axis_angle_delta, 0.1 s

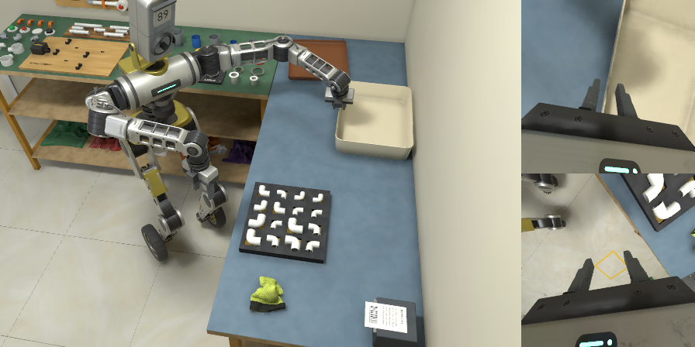R 534 -110 183, 0 0 -100, 97 26 0, 55. L 402 615 95, -25 35 -90, 75 66 5, 29. Base. Camera 1433 -513 1292, -56 39 -73, 59 81 -2

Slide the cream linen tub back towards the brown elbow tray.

right position: 0.0 0.0 0.0
left position: -0.9 1.1 -2.8; rotation: -0.08 -0.99 -0.13 0.1
base: 0.0 0.0 0.0
